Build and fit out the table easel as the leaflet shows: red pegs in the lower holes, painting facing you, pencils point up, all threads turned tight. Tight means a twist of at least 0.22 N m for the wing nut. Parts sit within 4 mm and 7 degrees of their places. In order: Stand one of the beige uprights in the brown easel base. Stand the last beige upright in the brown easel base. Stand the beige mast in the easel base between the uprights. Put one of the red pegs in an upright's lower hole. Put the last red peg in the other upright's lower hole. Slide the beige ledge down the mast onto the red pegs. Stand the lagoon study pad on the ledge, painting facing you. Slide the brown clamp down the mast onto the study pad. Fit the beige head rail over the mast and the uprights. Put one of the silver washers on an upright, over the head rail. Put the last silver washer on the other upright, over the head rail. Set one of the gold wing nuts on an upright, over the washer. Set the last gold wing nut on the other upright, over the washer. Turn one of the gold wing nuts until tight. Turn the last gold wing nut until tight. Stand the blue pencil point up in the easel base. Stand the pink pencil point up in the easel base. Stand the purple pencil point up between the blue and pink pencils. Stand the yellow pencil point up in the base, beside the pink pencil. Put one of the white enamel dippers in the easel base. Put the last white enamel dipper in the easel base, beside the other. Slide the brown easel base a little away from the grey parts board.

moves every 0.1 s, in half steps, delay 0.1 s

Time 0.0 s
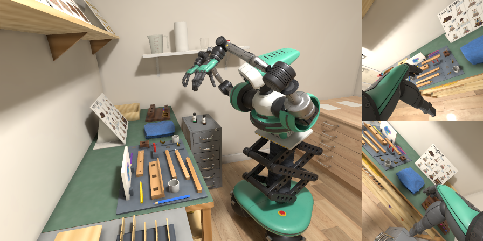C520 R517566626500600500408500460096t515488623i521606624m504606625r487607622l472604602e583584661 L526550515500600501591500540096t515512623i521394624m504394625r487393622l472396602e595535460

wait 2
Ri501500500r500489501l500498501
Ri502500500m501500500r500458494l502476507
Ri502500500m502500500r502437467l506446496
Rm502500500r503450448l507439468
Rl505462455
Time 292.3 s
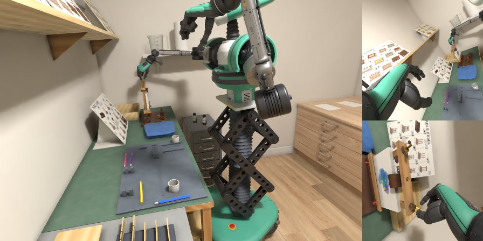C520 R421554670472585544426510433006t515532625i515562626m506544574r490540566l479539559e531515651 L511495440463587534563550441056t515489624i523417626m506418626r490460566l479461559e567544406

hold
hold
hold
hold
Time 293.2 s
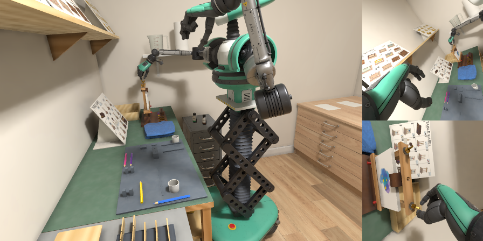C520 R421555670471585543427510432006t515532625i515562626m506544574r490540566l479539559e532515652 L511495440463587534563550441056t515489624i523417626m506418626r490460566l479461559e567544406

R499520498499532498500
R495508496499564498500
R490500497494588499500
R487498500488602497500
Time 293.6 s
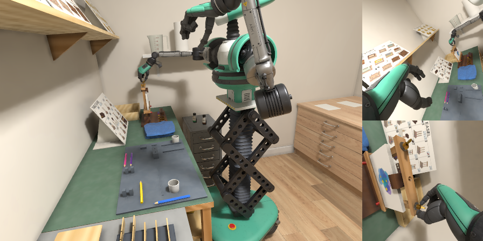C520 R421559670482586548415511448006t515532625i515562626m506544574r490540566l479539559e532516652 L511495440463587534563550441056t515489624i523417626m506418626r490460566l479461559e567544406

R488496504478610497500
R489496508467612499500e431488471
R494496512459612508500e442484473
R501494514454612519500
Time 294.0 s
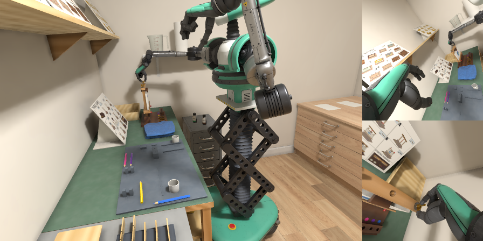C520 R420559670515592535402510516007t514531625i515562626m506544574r490540566l479539559e521515647 L511495440463587534563550441056t515489624i523417626m506418626r490460566l479461559e567544406

R507496512456612531500i500499499
R510496510460612540500
R512498509467612547500
R514500505477612552500t502502499i500499500
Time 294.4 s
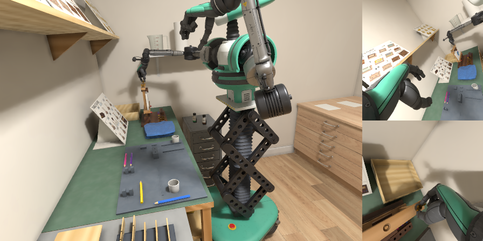C520 R420559671507600493439509578007t514531625i515562625m506544574r490540566l479539559e518514645 L511495440463587534563550441056t515489624i523417626m506418626r490460566l479461559e567544406

R514502499489612553500
R512502493499612548500i500499500
R508504491505612541500
R504504489510612530500e435496466
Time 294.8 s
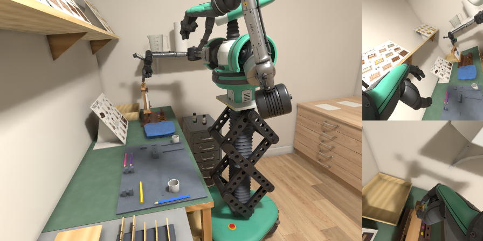C520 R421559671461592499517508598005t515532624i516562625m506544574r490540566l479539559e521516647 L511495440463587534563550441056t515489624i523417626m506418626r490460566l479461559e567544406

R499502488510606517500
R494498492506598508500
R494500492502582503500t501501500
R499498496500526500500
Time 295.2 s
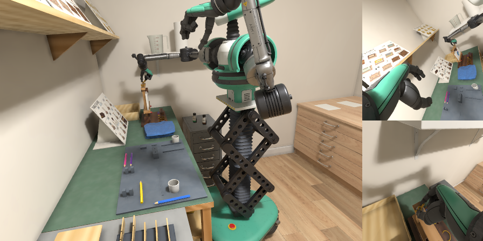C520 R421559671462586534576508564006t515532624i516562625m506544574r490540566l479539559e502515634 L511495440463587534563550441056t515489624i523417626m506418626r490460566l479461559e567544406

R504494502500464500500t501502500i500497500
R508492511498422497500t501506498i501493498m500500498r500500498l500500499
R507488510493402490500t501510497i502490497m500500497r500500497l501500497
R500486510488392481500t499498501i499503501m500500501r499500500l500500501
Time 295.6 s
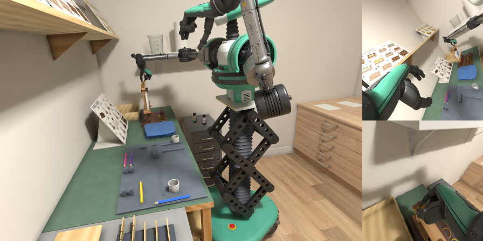C520 R421558671456587523558508581000t516536623i516557624m506544573r490540565l478540559e515515644 L511495440463587534563550441056t515489624i523417626m506418626r490460566l479461559e567544406

R493486508489388468500m500500502r500500501
R489488506495386459500l500500502
R486486505501388452500e494486499
R486488501512388449500t500499500
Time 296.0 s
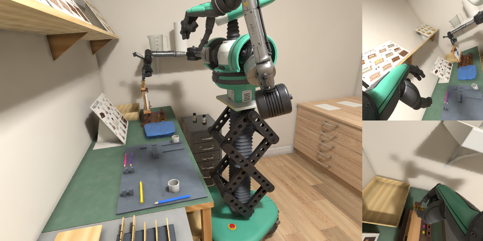C520 R421556671475596488487509599005t515533624i515561626m506544575r490540566l478539560e521514647 L511495440463587534563550441056t515489624i523417626m506418626r490460566l479461559e567544406

R486488495523388448500
R490494493534388452500
R492494489543388461500
R498498487547388473500
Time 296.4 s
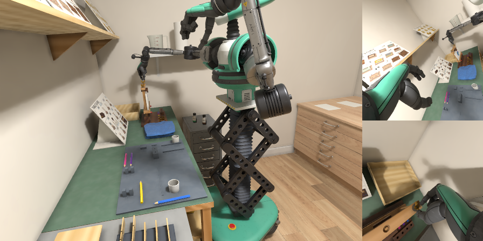C520 R420554671516599503424510564005t515532624i515561626m506544575r490540566l479540560e516513644 L511495440463587534563550441056t515489624i523417626m506418626r490460566l479461559e567544406

R503500488547388483500
R508502491541390492500
R512502493533390501500
R513502498522392506500
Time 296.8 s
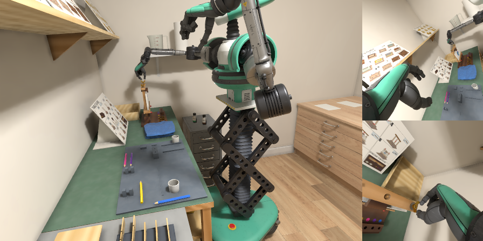C520 R420554670512590541401510505005t515532624i515561626m506544575r490540566l479540560e522514648 L511495440463587534563550441056t515489624i523417626m506418626r490460566l479461559e567544406

R511502502509398506500
R511506504502408503500
R505516504500438503500
R501526502
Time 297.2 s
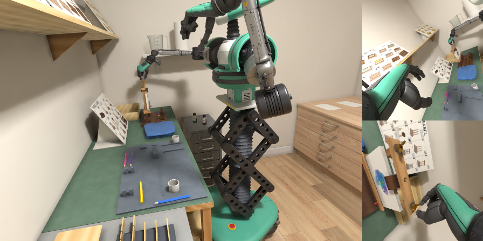C520 R421555670477585546421511440005t515532624i515561626m506544575r490540566l479539560e532515652 L511495440463587534563550441056t515489624i523417626m506418626r490460566l479461559e567544406

R500522500
hold
hold
R500500500
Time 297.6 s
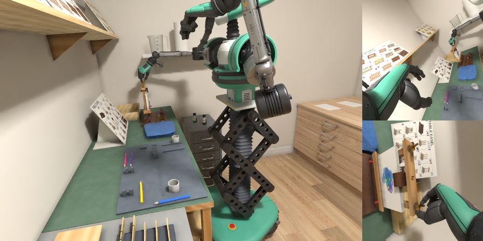C520 R421559670471585543428510431006t515532624i515561626m506544575r490540566l479539560e532515652 L511495440463587534563550441056t515489624i523417626m506418626r490460566l479461559e567544406

hold
R499500498499516498500
R496502498499548498500
R492500496499576498500
R488498497493594498500i500500499
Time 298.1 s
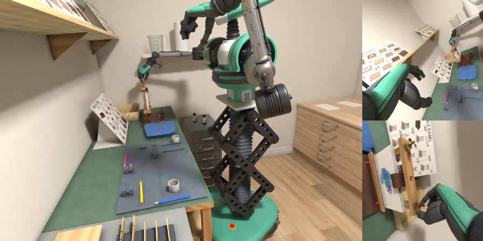C520 R421559670478586546420510441006t514531624i515562626m506544575r490540566l479539560e532515652 L511495440463587534563550441056t515489624i523417626m506418626r490460566l479461559e567544406

R487498502485606496500t502501500
R488498507472612499500
R491496512464614505500
R497496512457612512500
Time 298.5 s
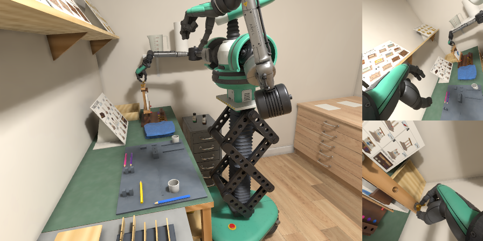C520 R420559670514592536402509515007t514531625i515562625m506544575r490540566l479539560e520516647 L511495440463587534563550441056t515489624i523417626m506418626r490460566l479461559e567544406

R502496513454612522500t502502499e470496483
R508498511456612535500e497494500
R510498510462612543500t502503499
R514500505473612550500
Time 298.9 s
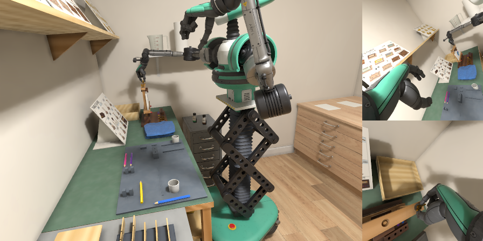C520 R420559671508600494437509577007t515531624i515562625m506544575r490540566l479539560e518515646 L511495440463587534563550441056t515489624i523417626m506418626r490460566l479461559e567544406

R514502502481612552500
R513502498493612550500i500500501
R510504493502612546500
R504504489507612537500t501502500
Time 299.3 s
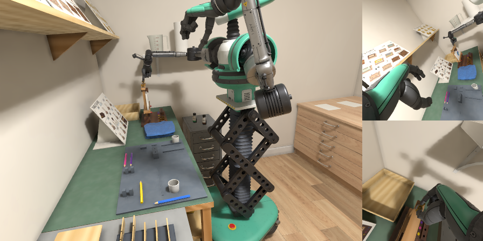C520 R421559671465594494506508599006t515532624i516562626m506544575r490540566l479540560e522516647 L511495440463587534563550441056t515489624i523417626m506418626r490460566l479461559e567544406

R502504489510610527500e423508457
R498502491508602514500e405502439
R494500492506592505500t501501500i499499499
R495498494503566500500
